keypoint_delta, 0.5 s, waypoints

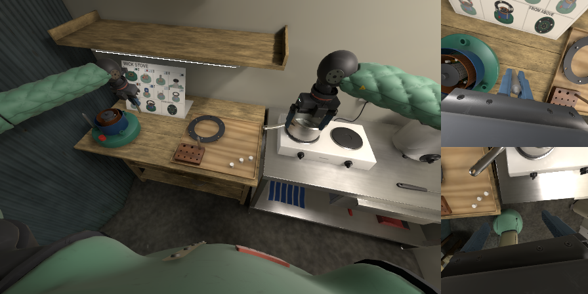R 305 431 424, 0 100 0, 100 0 -9, 110. L -436 545 696, 6 97 25, 97 0 -23, 13. Base. Camera 1556, 0 80 60, 100 0 0

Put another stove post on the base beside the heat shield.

R500500500 L371505568486500504511499498 B500500500
